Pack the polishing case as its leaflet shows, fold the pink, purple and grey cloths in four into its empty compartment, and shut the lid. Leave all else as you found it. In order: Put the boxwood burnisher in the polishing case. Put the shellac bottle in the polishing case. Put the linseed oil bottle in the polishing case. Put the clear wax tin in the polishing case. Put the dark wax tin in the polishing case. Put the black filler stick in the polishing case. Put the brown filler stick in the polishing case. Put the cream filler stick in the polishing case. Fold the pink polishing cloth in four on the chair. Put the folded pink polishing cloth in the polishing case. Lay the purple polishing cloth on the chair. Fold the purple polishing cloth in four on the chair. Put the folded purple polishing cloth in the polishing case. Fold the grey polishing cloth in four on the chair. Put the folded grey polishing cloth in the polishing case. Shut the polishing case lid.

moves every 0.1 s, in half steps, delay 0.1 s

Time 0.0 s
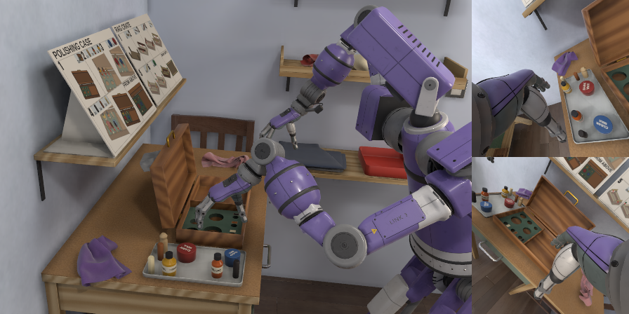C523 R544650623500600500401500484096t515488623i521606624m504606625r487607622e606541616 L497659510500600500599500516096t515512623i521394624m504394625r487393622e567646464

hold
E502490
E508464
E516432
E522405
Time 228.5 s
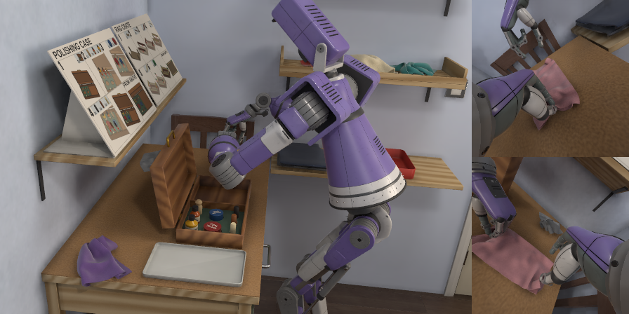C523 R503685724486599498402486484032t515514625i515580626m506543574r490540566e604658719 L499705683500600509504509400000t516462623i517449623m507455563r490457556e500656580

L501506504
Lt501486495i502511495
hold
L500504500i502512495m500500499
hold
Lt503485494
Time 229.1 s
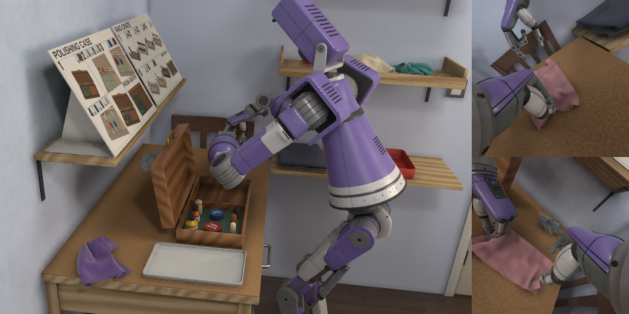C523 R503685724486599498402486484032t515514625i515580626m506543574r490540566e604658719 L499705683500600509504509401000t515460623i517450624m507455562r490457556e500656580

Lt503484494i503514494
hold
L500504500
L500502500
L500496500
L500492500
L500490500497500499500t502488496i502510496m500500502r500501502
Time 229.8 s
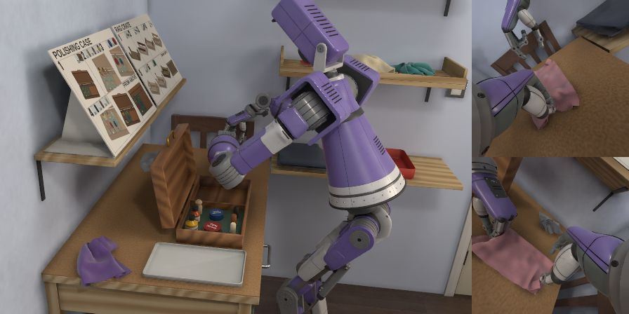C523 R503685724486599498402486484032t515514625i515580626m506543574r490540566e604658719 L499704683500600509504509400000t514459623i517450624m507455562r490457556e499656580

L500490500496500501500t501498499i500499499m500501505r500502506
L502494499491500501500t501505501i499492501m500501509r500502508
L501496497487500499500m500501506r500502507
L501498497487500499500t501509501i499490501r500500504
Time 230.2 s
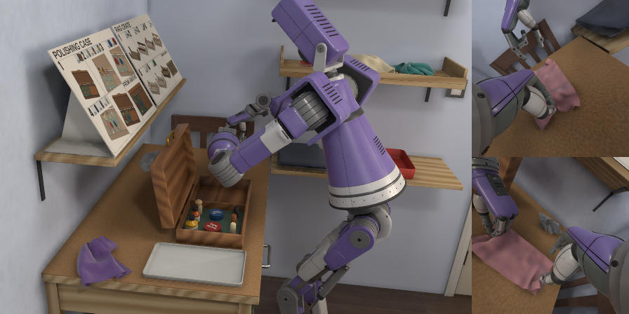C523 R503685724486599498402486484032t515514625i515580626m506543574r490540566e604658719 L499702683500600503504503400000t515463624i516444625m507457570r490460564e498654583

L501500497487500499500t500505501i499495501m500500502r500500502
L501500497487500499500t500508500i499492500
L501500497487500499500t500503500i499497500m499500502
L501502497490500500500t500504500i499495500m499500502
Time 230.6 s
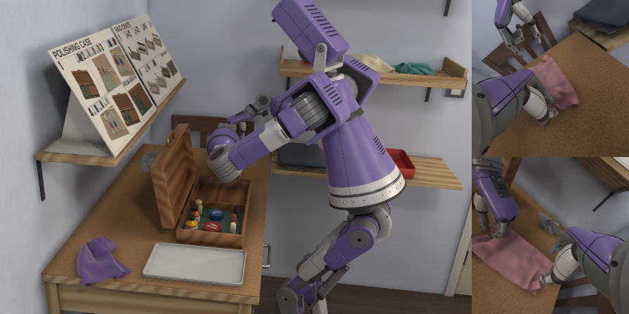C523 R503685724486599498402486484032t515514625i515580626m506543574r490540566e604658719 L500702681500600493504493400009t515471624i515436625m507457572r490460566e497653586

L499506498
L500510500t500502500m500500501
L502510499i500499500
L501506494
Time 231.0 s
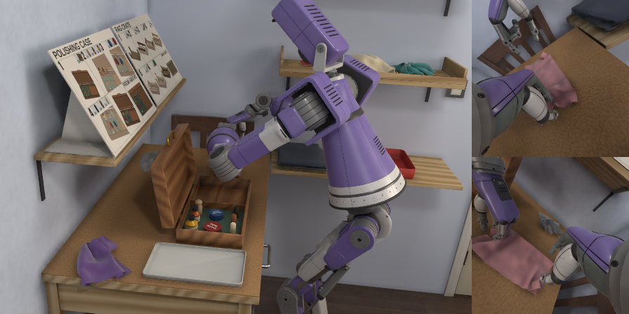C523 R503685724486599498402486484032t515514625i515580626m506543574r490540566e604658719 L500704681500600491504491400013t515473624i515434625m506457574r490460566e497653587

L502504489
L500504486
L499504484
L500504483e494494487
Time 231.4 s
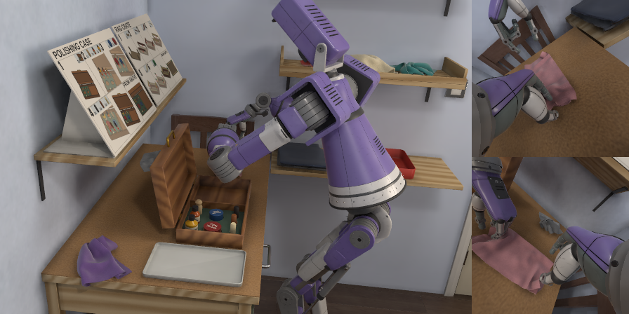C523 R503685724486599498402486484032t515514625i515580626m506543574r490540566e604658719 L500704679500600492504492400013t515473624i515432625m506457574r490460566e497653584

L502504484i500502500
L500504486
L502504484i500503500
L500504483
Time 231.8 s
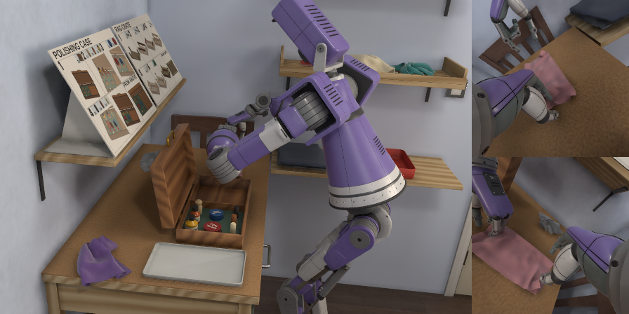C523 R503685724486599498402486484032t515514625i515580626m506543574r490540566e604658719 L500704676500600492504492400014t515473624i515432626m506457574r490460566e496652582

L500504483
L499504484i500503499
L500504486
L499504488i500503499
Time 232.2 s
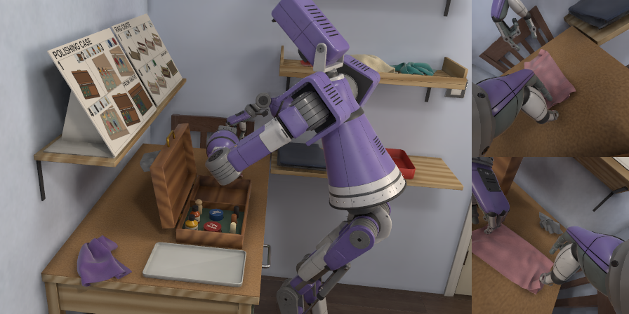C523 R503685724486599498402486484032t515514625i515580626m506543574r490540566e604658719 L500704673500600492504492400013t515473624i515433625m506457574r490460566e496652579

L500504493
hold
hold
R500502500500504500500 L499500496
R498502501500510500500 L499498496
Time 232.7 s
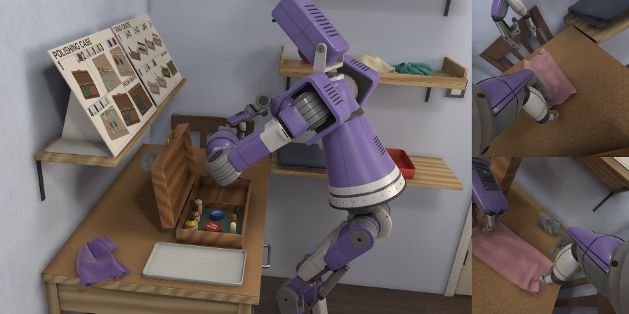C523 R503685724486599498402486485032t515514625i515580626m506543574r490540566e604658719 L500704672500600492504492400012t515473624i515434625m506457574r490460566e496652578

R498502501499516498500 L499494498
R498504501498522497500 L499488498
R497506502499526498500 L499484498i500499500
R496504501499528498500 L497484499
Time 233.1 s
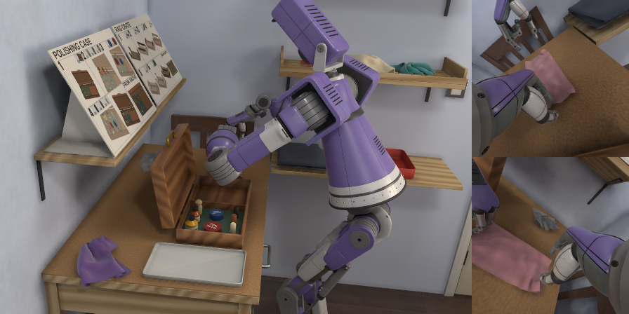C523 R502686725487599499401487501032t515514625i515580626m506543574r490540566e604660717 L500702672500600491504491400012t515473624i515435625m506457574r490460566e496651577

R496504501499528498500 L497486499
R497506502499528498500 L499486498
R497506502498526497500 L499486498
R497504502498526497500 L499484498
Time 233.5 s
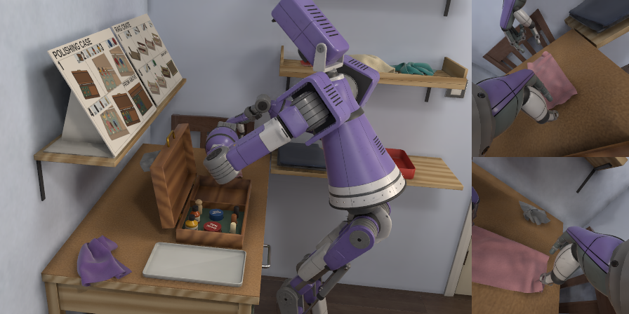C523 R502687725489599500403489522032t515514625i515580626m506543574r490540566e602663713 L499698672500600491504491400013t515473624i515434625m506457574r490460566e495650577

R497504502499528498500 L499486498
R496506501499528498500 L498486497
R497506502501528497500 L498486497
R497506502501528497500 L498488497
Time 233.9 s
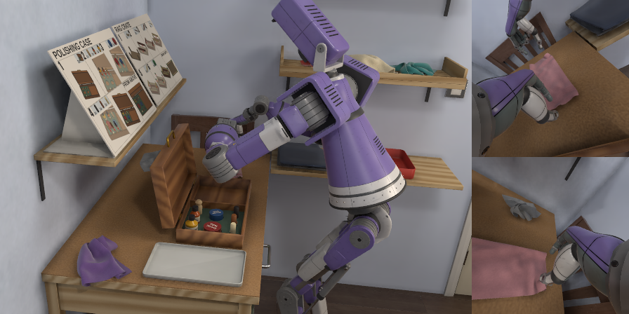C523 R501688726490600501410491542032t515514625i515580626m506543574r490540566e599666709 L499695671500600491504491400013t515473624i515434625m506457574r490460566e494649577

R496506501498526497500 L497488495
R497504502498526497500 L497488492t500501500i500499500
R497504502499528498500 L497488492500498500500
R496506501499528498500 L498488489500496500500t500501500i500498500
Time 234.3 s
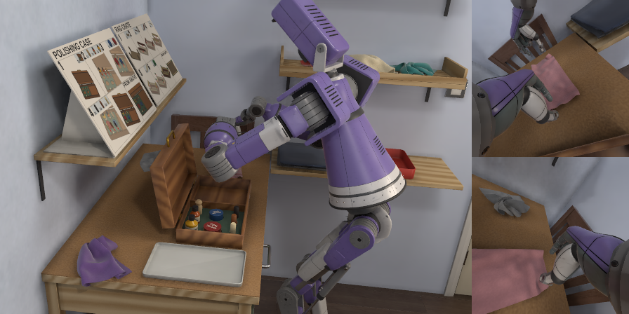C523 R500689726492600501420493560032t515514625i515580626m506543574r490540566e595668705 L498693670500600492504492400013t515474624i515433625m506457574r490460566e493648576

R497506502501528497500 L495486486502494499500
R497506502499526496500 L494486485503492501500t501501500
R496506501498528497500 L495486482503492501500
R497504502499528498500 L495488479503492501500t500502500i499499500
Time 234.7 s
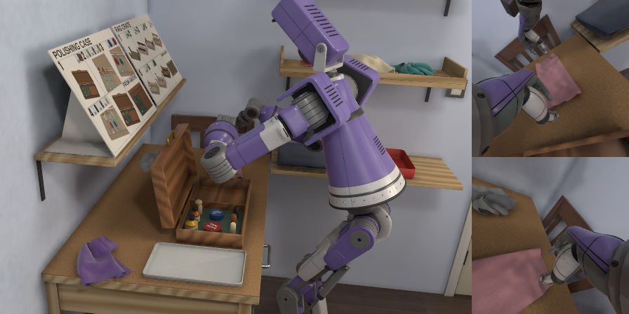C523 R500690727494600501435495576032t515514625i515580626m506543574r490540566e589670701 L497689666500600493510493401015t515474624i515432625m506457574r490460566e493647571

R497504502499526498500 L494490477501492502500
R497504502499526498500 L494490477500492500500i500498500
R497506502499528496500 L494488477502492499500
R496506501499528496500 L493490476502492499500t500501500
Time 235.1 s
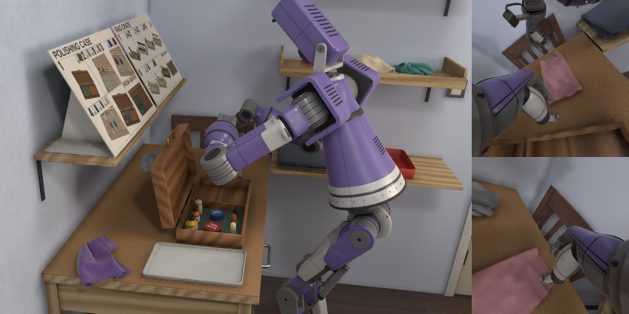C523 R499691727496600501452497587032t515514625i515580626m506543574r490540566e584670697 L496687661501600495516495401017t515476624i515430625m506457574r490460566e493646566

R496504501499528498500 L494490477503492501500
R497506502499528498500 L494490477501492502500t500502500i500499500
R497506502498526497500e476492497 L494490477501492502500
R497504502498526497500e478486507 L494490477503492501500t500502500i500498500
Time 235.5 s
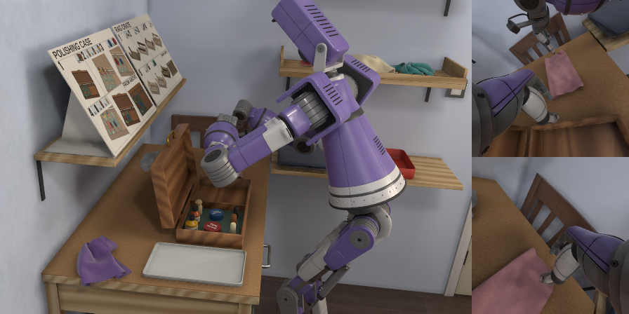C523 R498692727498600500471499596032t515514625i515580626m506543574r490540566e578670694 L494685656500600496522496403019t515477624i515429625m506457574r490460566e494645560

R498504504501528497500 L494488477502490499500
R498506501499528498500t500501500i500498500 L494488477502490499500
R497508499498526497500i500499500 L493490476501492502500t500501500
R496506501499524498500 L494490477501492502500t500501500i499499500
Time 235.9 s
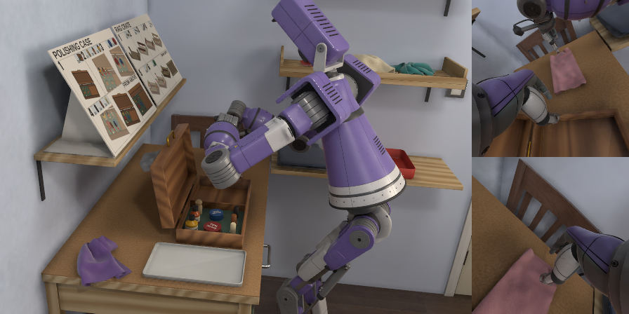C523 R498694728499600499491501600031t515515625i515579626m506543574r490540566e572667693 L493682651500600498529498404021t515479624i515428625m506457574r490460566e495643555

R498514501499514498500 L494490477502492499500t500501500
R498522501 L494490477502492499500t500502500i499498500
R499524503 L494490477503492501500i500499500
R500522500 L495490479501492502500i500499500
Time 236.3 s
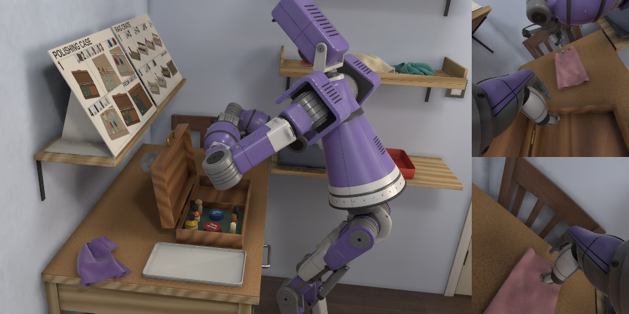C523 R497698728500600499498501600031t515515625i515579626m506543574r490540566e571667691 L491680646500600500535499406024t515480624i515426625m506457574r490460566e496641549

R500518500 L497492485
R500512500 L496496491500496500500
R500506500
hold
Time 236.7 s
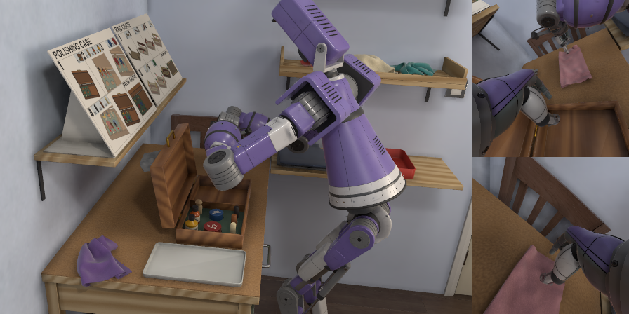C523 R497700728500600499497501600031t515515625i515579626m506543574r490540566e571668691 L491679644500600500538500408024t515481624i515426625m506457574r490460566e496640547

hold
R500502500
R500506500
R500510500
R500512500
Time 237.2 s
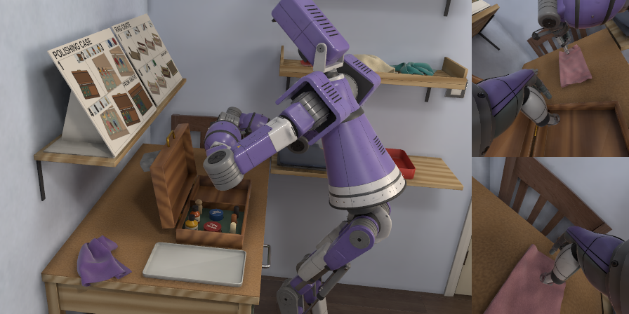C523 R497702728500600499497501600031t515515625i515579626m506543574r490540566e572668690 L491679644500600500538500408024t515481624i515426625m506457574r490460566e496640547

R500512500
R500510500
R500510500
R500508500
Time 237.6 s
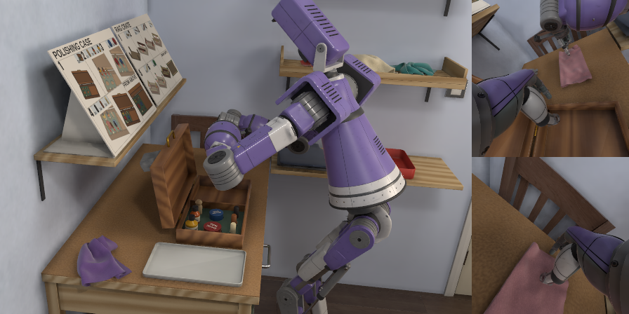C523 R497704728500600499497501600031t515515625i515579626m506543574r490540566e572668690 L491679644500600500538500407024t515481624i515426625m506457574r490460566e496640547

R500508500
R500510500i500500499 L500500500
hold
hold
hold
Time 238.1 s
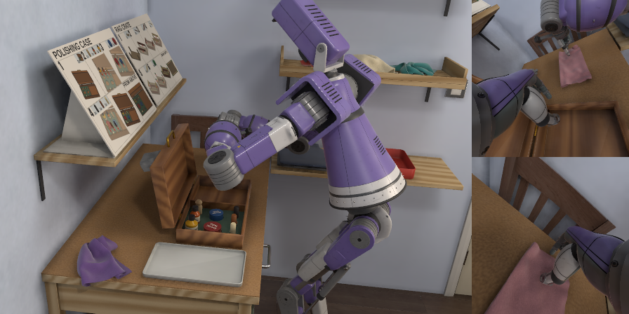C523 R497704728500600499497501600031t514515624i515579625m506543574r490540566e572668690 L491679644500600500538500407024t515481624i515426625m506457574r490460566e496640547

hold
R502510499t501502500i500498501
Rt501506499i501495500m500500499
R501510497t501512499i501489499m500500497r500500497
R502510496t502518497i502483497m500500497
R501510494m500500497r500500497
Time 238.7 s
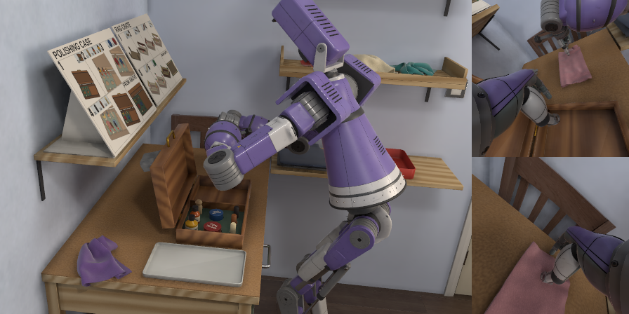C523 R497704728499600499497501600021t515521624i516570624m506543572r490540564e572669690 L491679644500600500538500407024t515481624i515426625m506457574r490460566e496640547

Rt502518496i502485497m500500497r500500497
R501508502502502499500t501516497i501489498m500500497
R503506501t501514497i501491498m500500497r500500497
R502504499t501508499i500496500m500500497r500501497
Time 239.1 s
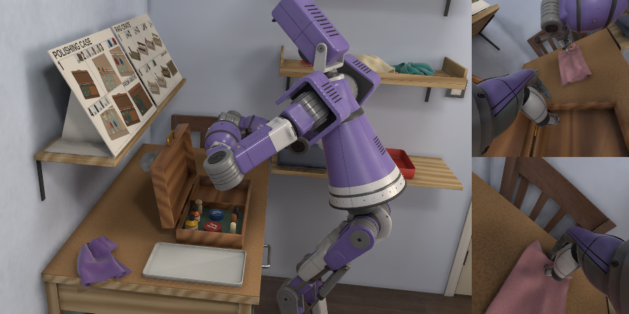C523 R497705727500600499498501600000t516536621i517555621m506543568r490540560e572669689 L491679644500600500538500407024t515481624i515426625m506457574r490460566e496640547

R502506499t500503500i499500501m500500497
R502506499t500501500i499501501r500500498
R501506497t500499501i499503501m500500501r500499501
Rt500495502i499506502m500500502r500499505
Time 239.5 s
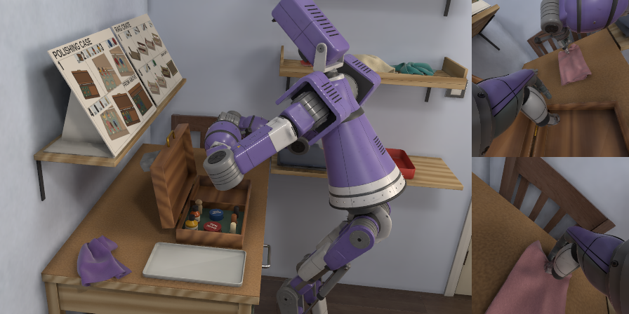C523 R497704727500600500498500600000t516537622i516556623m506543565r490541558e572669689 L491679644500600500538500407024t515481624i515426625m506457574r490460566e496640547

R502506496497500499500t500492503i499508503m500500507r500500507
Rt500494503i499505503m500500508r500500506e505500507
R502508496t500500501i500502501
Rt501510498i501493498m500501500r500500499
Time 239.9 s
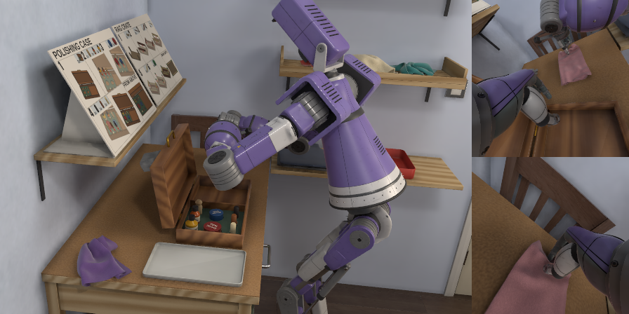C523 R497704726499600499498501600001t516535624i516559624m506543574r490540565e572669690 L491679644500600500538500407024t515481624i515426625m506457574r490460566e496640547

R502510496t501517494i502486494m500500497r500500497
Rt501517494i502485495
R503508501499500498500i502489496m500500497r500500497
Rt501515495m500500497r500500497
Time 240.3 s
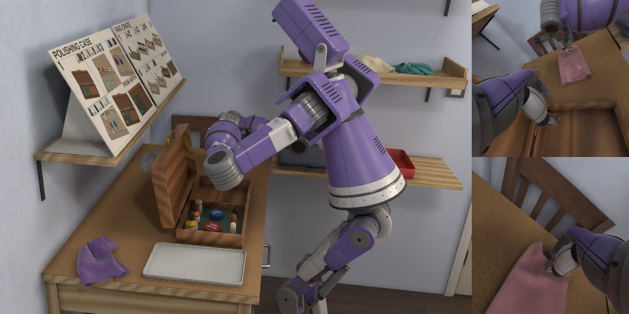C523 R497704726499600498498502600000t516539623i517554623m506543570r490540562e572669690 L491679644500600500538500407024t515481624i515426625m506457574r490460566e496640547

R502508499i502489495m500500497
Rm500500497r500501497
R502508499t501516494i502488495m500500497
R503508498m500500497r500501497
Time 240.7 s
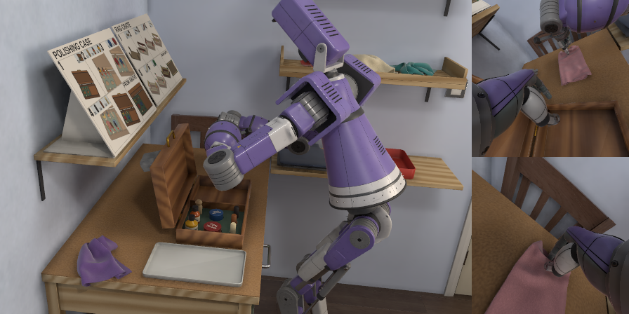C523 R497704725500600498498502600000t516540623i517555623m507544566r490541558e572669689 L491679644500600500538500407024t515481624i515426625m506457574r490460566e496640547

Ri502487495m500500497r500501498
R502508499t501515494m500501498
Rm500501498r500501499
Rm500501499r500501499
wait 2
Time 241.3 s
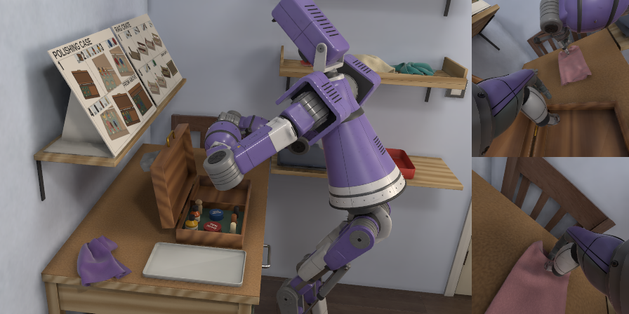C523 R497704725500600498498502600000t516540623i517555623m507545563r490543556e572669689 L491679644500600500538500407024t515481624i515426625m506457574r490460566e496640547

R502504499499502498500
R503500498499506498500
R501494497500512500500
R501484497500516500500
R499478498500518500500
